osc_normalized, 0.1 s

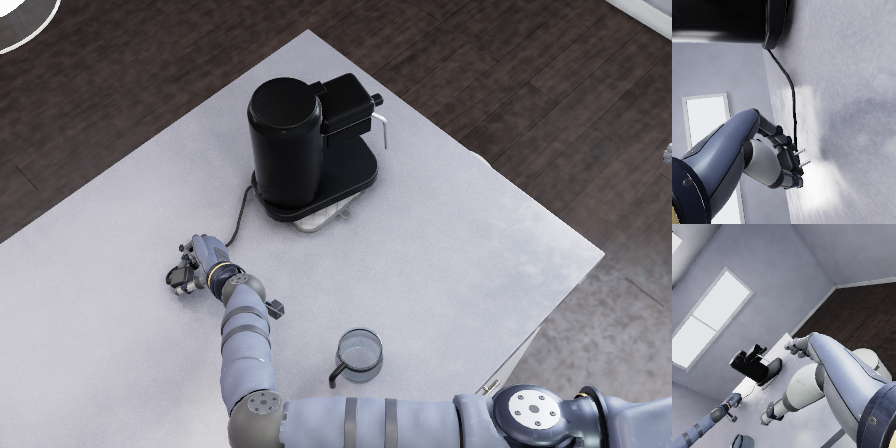R 481 -83 313, -9 99 -14, 100 9 -5, 96, tips 15 -12 123, 21 106 124, 4 106 125, -13 107 122, -28 104 102. L 456 748 39, 7 76 -64, -100 8 -2, 32, tips 14 -2 126, 25 -49 125, 7 -49 124, -10 -42 56, -22 -42 52. Camera -166 469 1267, 51 0 -86, 1 -100 1

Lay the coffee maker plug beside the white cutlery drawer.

[0.000, 0.000, 0.000, 0.000, 0.000, 0.000, -1.00, 0.000, 0.000, 0.000, 0.000, 0.000, 0.000, 0.000, 0.000, 0.000, 0.000, 0.000, 0.000, 0.000, 0.000, 0.000, -0.034, -0.011, 0.001, -0.001, -0.002, 0.028, 0.64, 0.000, 0.000, 0.000, 0.000, 0.000, 0.000, 0.000, 0.000, 0.000, 0.000, 0.000, 0.000, 0.000, 0.000, 0.000]
